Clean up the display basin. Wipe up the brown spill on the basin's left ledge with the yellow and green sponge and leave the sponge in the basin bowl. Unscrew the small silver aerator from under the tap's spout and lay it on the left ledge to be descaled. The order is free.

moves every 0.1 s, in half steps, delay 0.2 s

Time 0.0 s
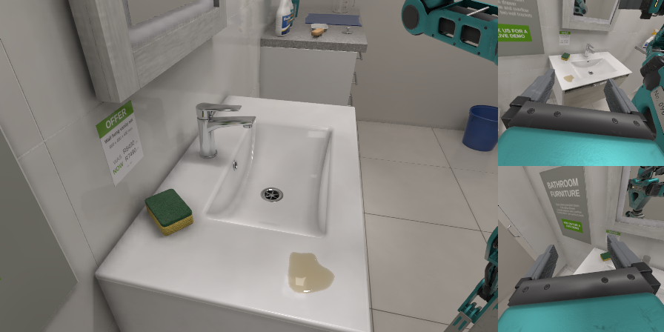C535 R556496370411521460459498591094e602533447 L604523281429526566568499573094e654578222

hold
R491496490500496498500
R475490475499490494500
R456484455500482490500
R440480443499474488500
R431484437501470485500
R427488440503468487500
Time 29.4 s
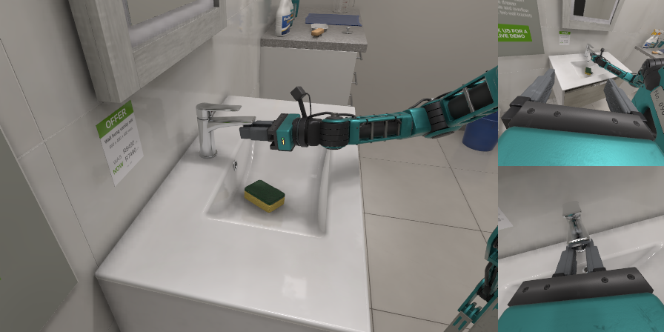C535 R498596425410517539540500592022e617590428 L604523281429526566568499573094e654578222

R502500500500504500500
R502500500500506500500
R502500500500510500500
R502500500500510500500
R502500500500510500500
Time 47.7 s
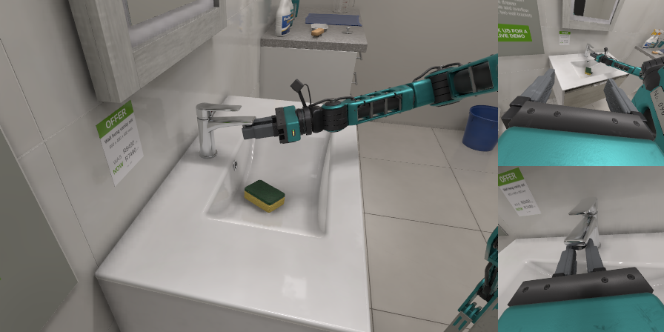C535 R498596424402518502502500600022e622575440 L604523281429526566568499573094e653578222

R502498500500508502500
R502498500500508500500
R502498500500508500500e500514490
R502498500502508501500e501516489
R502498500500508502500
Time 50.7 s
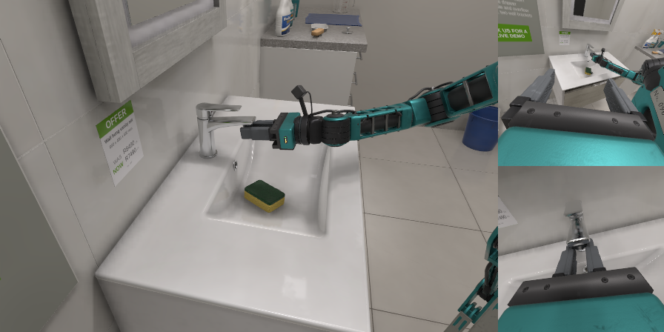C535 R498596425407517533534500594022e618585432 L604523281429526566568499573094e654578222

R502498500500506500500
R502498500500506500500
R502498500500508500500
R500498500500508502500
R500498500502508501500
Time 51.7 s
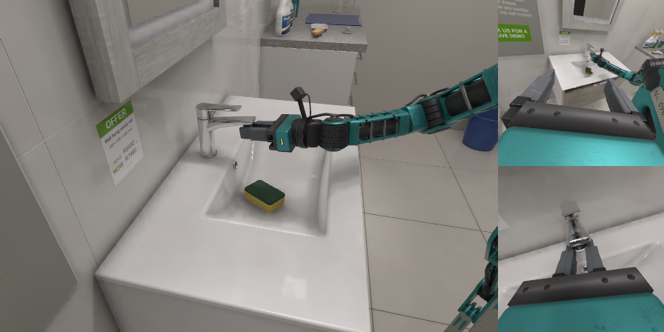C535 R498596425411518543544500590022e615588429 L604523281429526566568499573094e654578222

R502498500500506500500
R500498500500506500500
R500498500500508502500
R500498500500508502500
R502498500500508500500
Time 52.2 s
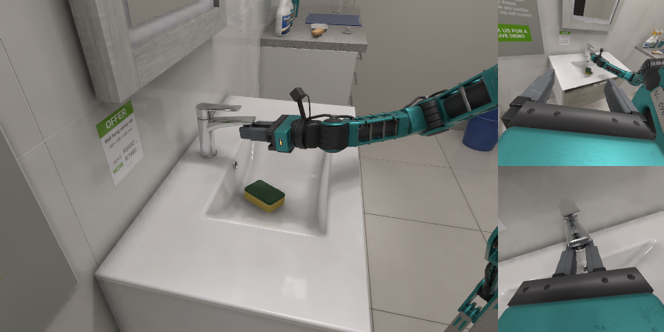C535 R498596425413518545546500589022e614589428 L604523281429526566568499573094e654578222

R502498500500508500500
R502498500500508500500
R502498500500508500500e494512485
R502498500502508500500
R502498500502508500500
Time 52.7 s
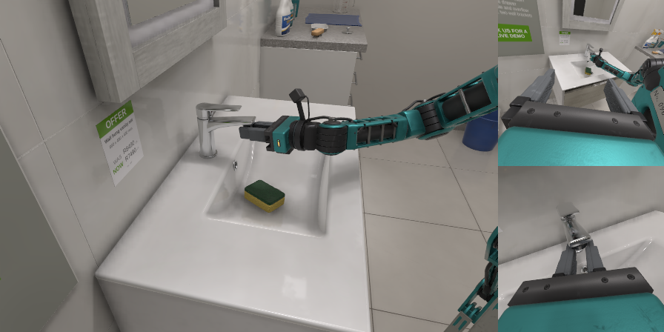C535 R498596425415518550551500586022e612591426 L604523281429526566568499573094e654578222

R500498500500508500500
R500498500500508500500
R502498500500508500500
R502498500500508502500
R502498500500508502500
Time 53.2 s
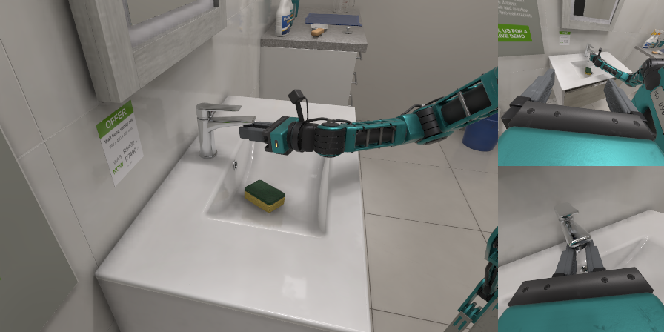C535 R498596425418518554555500583022e611592424 L604523281429526566568499573094e654578222

R502498500500508500500
R502498500500508500500
R502498500500508500500
R502498500500508500500
R502498500500508500500
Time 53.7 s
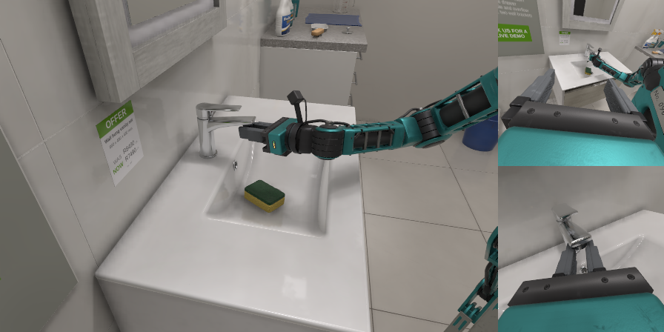C535 R498596425421518559560500580022e609594422 L604523281429526566568499573094e654578222

R502498500500508500500
R502498500500508502500
R502498500500508502500
R502498500500510500500
R502498500500510500500
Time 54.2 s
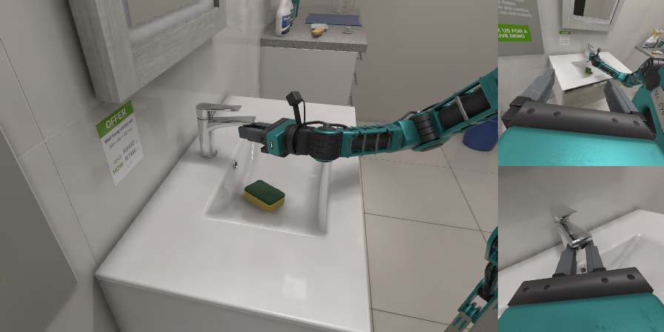C535 R498596425424518563564500577022e607595420 L604523281429526566568499573094e654578222

R502498500500508500500
R502498500500508500500
R502498500500508502500
R500498500502508501500
R502498500500508500500
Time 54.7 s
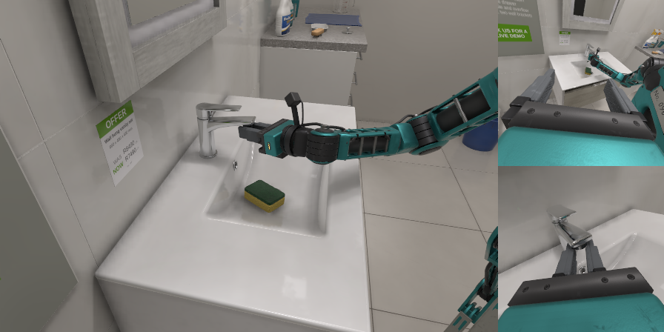C535 R498596426428518567568500573022e605596418 L604523281429526566568499573094e654578222

R502498500500508500500
R502498500500510500500
R502498500500510500500
R500498500500508500500
R502498500500508500500
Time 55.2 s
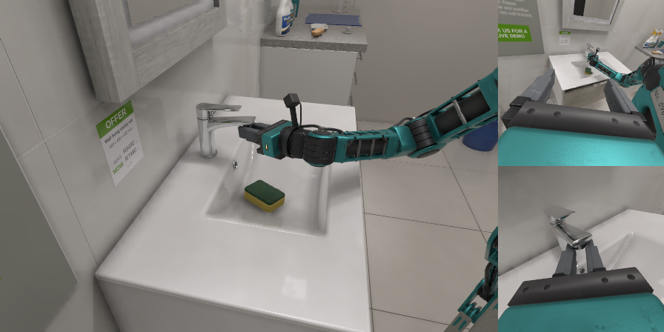C535 R499596426431518570572500570022e603597415 L604523281429526566568499573094e654578222

R502498500502508501500
R502498500502508501500
R502498500500510500500
R502498500500510500500
R502498500500508500500
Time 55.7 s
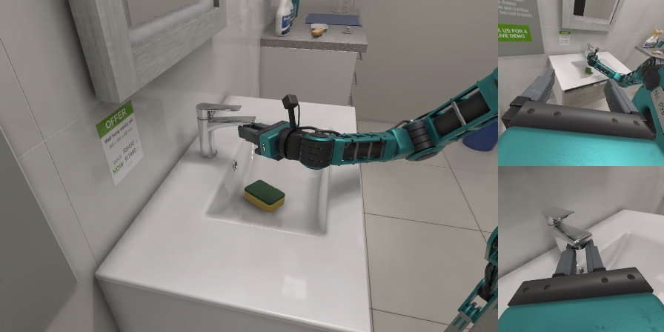C535 R499596426435517574575500566022e602597413 L604523281429526566568499573094e654578222

R502498500500508500500
R502498500500508500500
R502498500500508500500
R502498500500508500500
R502498500500508502500
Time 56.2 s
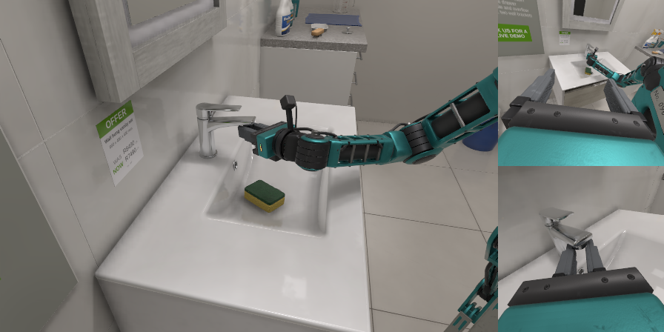C535 R499596426439518577579500562021e599598411 L604523281429526566568499573094e654578222

R502498500500508502500
R502498500500508500500
R502498500500508500500
R502498500500508500500
R502498500500508500500
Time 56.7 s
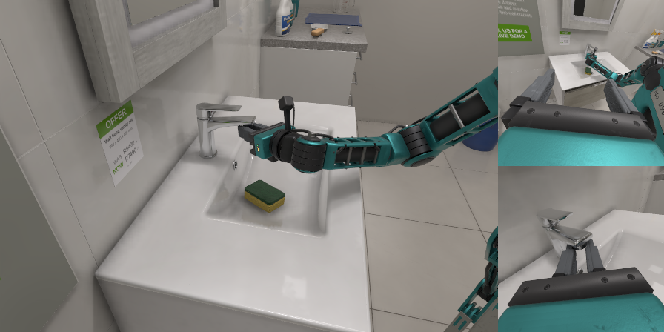C535 R499596426443517581582500558022e597598409 L604523281429526566568499573094e654578222

R502498500500508500500
R502498500500508500500
R502498500500508500500
R502498500500508500500
R502498500500508502500
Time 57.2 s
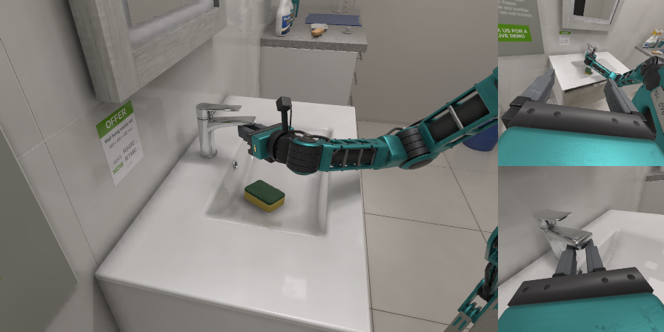C535 R499596426448518583585500553022e595598407 L604523281429526566568499573094e654578222

R501498498500508502500
R501498498500508500500
R501498498500508500500
R501498498500506500500
R501498498500506500500
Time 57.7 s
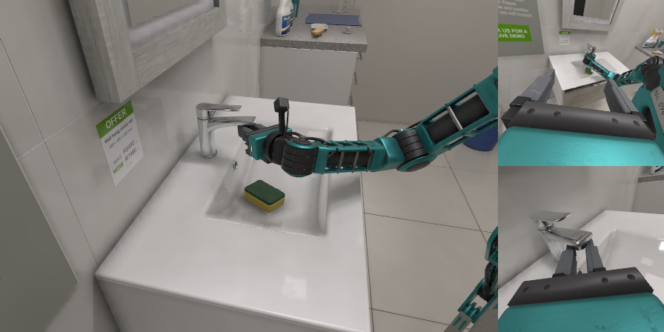C535 R499596426453517586588500548022e593598405 L604523281429526566568499573094e654578222

R501498498500508500500
R501498498500508500500
R501498498500506500500
R503498497500506502500
R503498497500508502500
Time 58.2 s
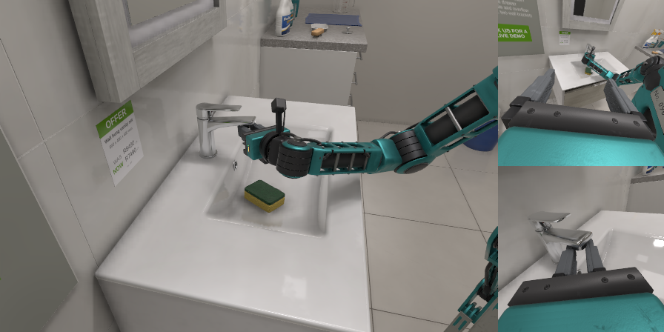C535 R499596427458518589590500543022e591598402 L604523281429526566568499573094e654578222

R503498497500508500500
R503498497500508500500
hold
R501498498500506500500
hold
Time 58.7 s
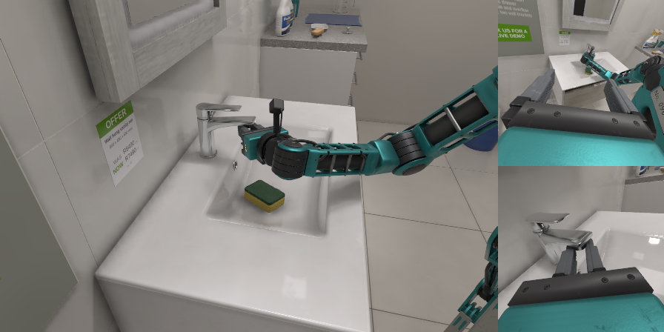C535 R499596427462517591592500538021e589598401 L604523281429526566568499573094e654578222

hold
R501498498500500502510
hold
hold
R497498497
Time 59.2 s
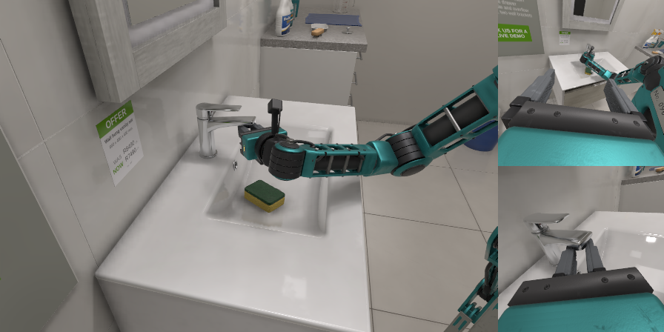C535 R499596427464517592593500536021e588598400 L604523281429526566568499573094e654578222

hold
R497498495500490500500
R495498495500480500500
R496498499500470500500
R498498499500464502500
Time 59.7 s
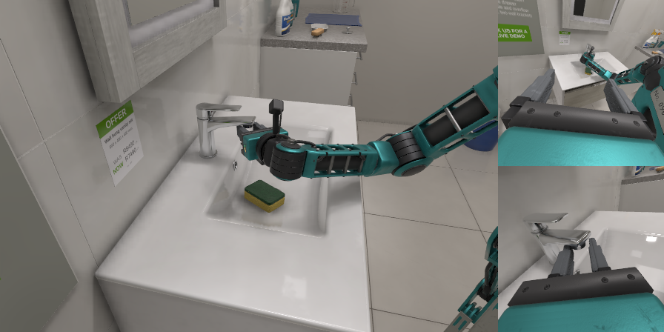C535 R500596426463518591593500538031e589598400 L604523281429526566568499573094e654578222

R497498497500460502500
R497500497502460500500
R498502499500462500500
R498500499500462500500
R497500497500462500500
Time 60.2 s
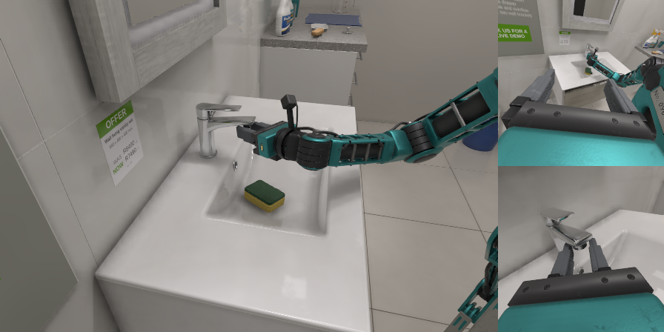C535 R499596426435517574575500566031e602597414 L604523281429526566568499573094e654578222

R499500496500462500500
R499502496500462500500
R497500497500462500500
R498500499500462500500
R499500496500462500500
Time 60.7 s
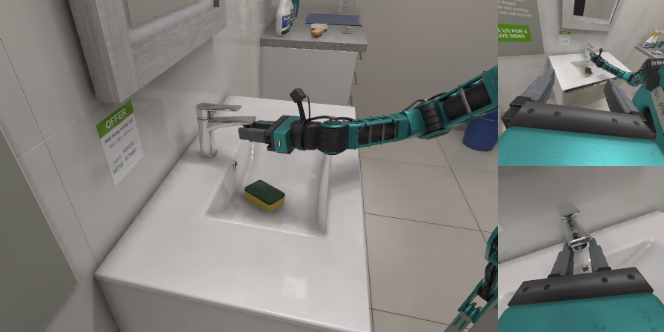C535 R498596425413517545546500589031e614589428 L604523281429526566568499573094e654578222

R499502496500462500500
R499500496500462500500
R499500496500462500500
R501500496500462500500
R501500496500462500500
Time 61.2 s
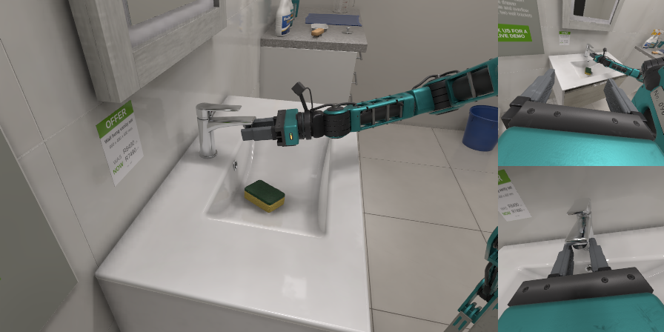C535 R498596424402518511512500599031e622578438 L604523281429526566568499573094e654578222

R501498496500462500500
R501500496500462500500
R501500496500462500500
R501500496500462500500
R501500496500462500500
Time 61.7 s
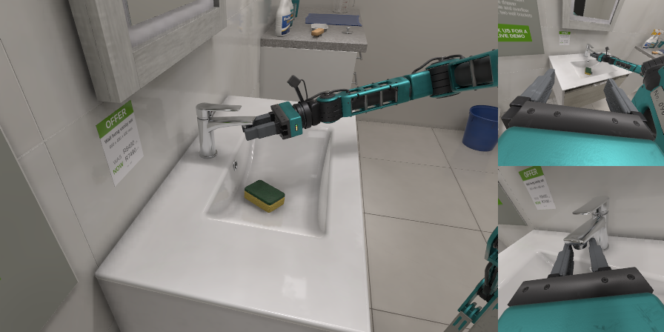C535 R498596423405518476476500597031e622570443 L604523281429526566568499573094e654578222

R501500496500460500500
R501500496500462500500
R501498496500470500500
R501498496500478500500
R499498496500486502500
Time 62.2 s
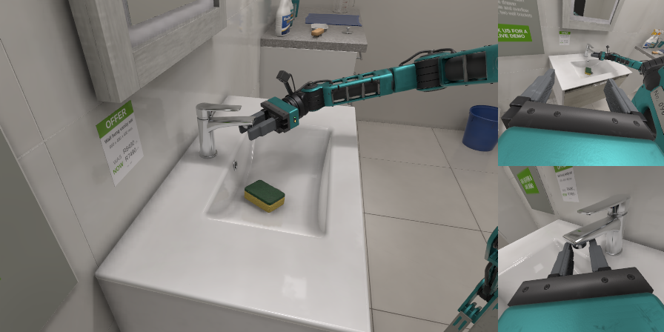C535 R498596422419518444443500582031e613566444 L604523281429526566568499573094e654578222

hold
hold
R497496497500500500469
hold
hold
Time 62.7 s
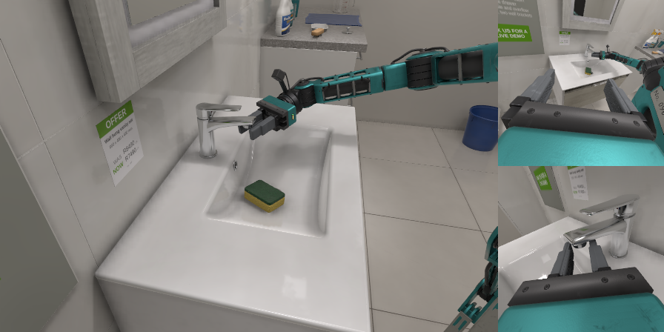C535 R499596422426518435434500575031e609565443 L604523281429526566568499573094e654578222

hold
hold
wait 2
R499498496498502500500
R500498498498504500500
R500498498500504500500
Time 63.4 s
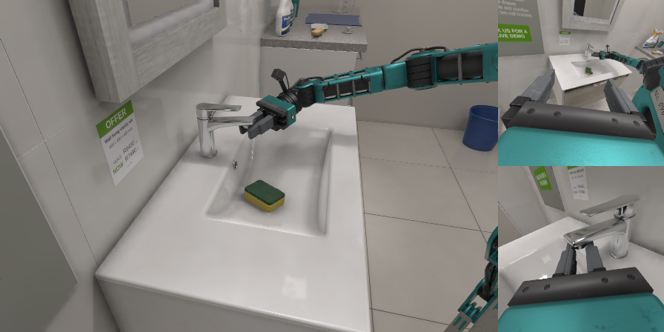C535 R499596422426518435434500575022e608565443 L604523281429526566568499573094e654578222

R500498498500506500500
R500498498500508500500e509496504
hold
R500498498500506500500
R500498498500508500500
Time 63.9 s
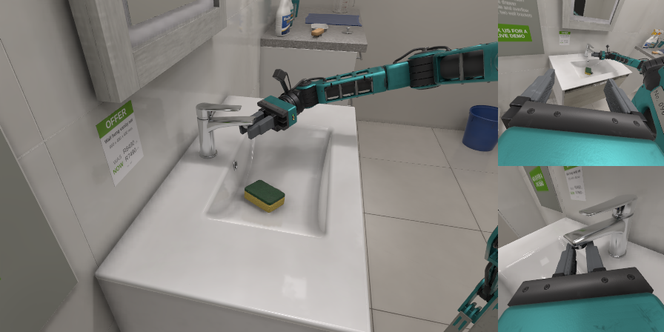C535 R499596422423518438437500578022e610565444 L604523281429526566568499573094e654578222

R500498498500508502500
R500498498500506502500
R500498498500506500500
R500498498500508500500
hold
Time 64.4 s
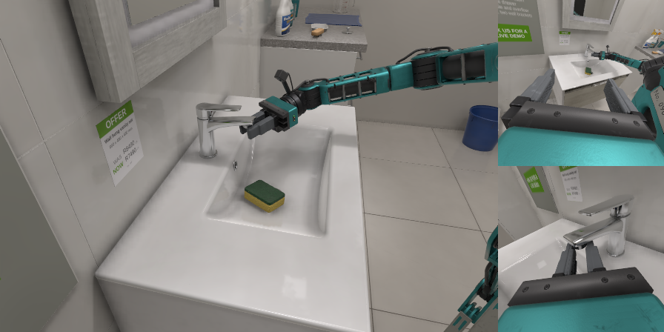C535 R498596422420518442441500581022e612565444 L604523281429526566568499573094e654578222

R500498498500506502500
R500498498500508502500
R500498498500508500500
R500498498500506500500
R500498498500506500500
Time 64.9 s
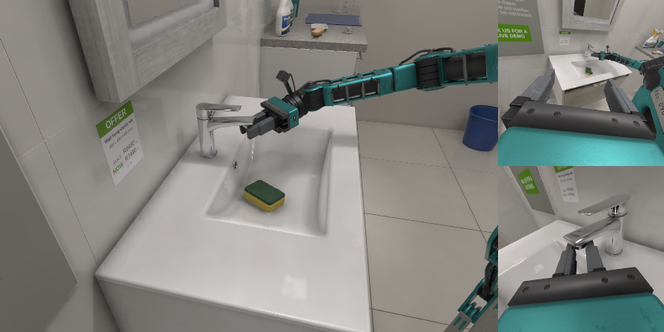C535 R498596422417518447446500584022e614566444 L604523281429526566568499573094e654578222

R500498498500508500500
R500498498500508502500
R500498498500508502500
R500498498500508500500
R500498498500508500500
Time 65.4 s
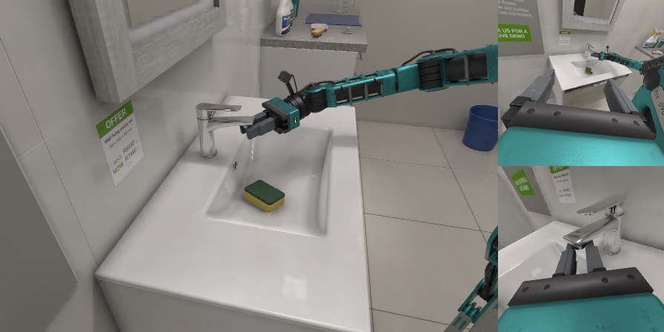C535 R498596422415518451450500587022e616566444 L604523281429526566568499573094e654578222

hold
R500498498500506500500
R500498500500508500500
R500498500500508502500
R500498500500508502500
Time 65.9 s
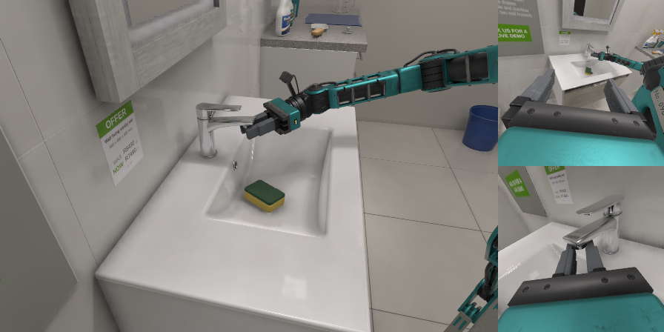C535 R498596422413518455454500589022e617567444 L604523281429526566568499573094e654578222

R500498500500508500500
R500498500500508500500
R500498500500508502500
R500498500500510502500
R500498500500510500500
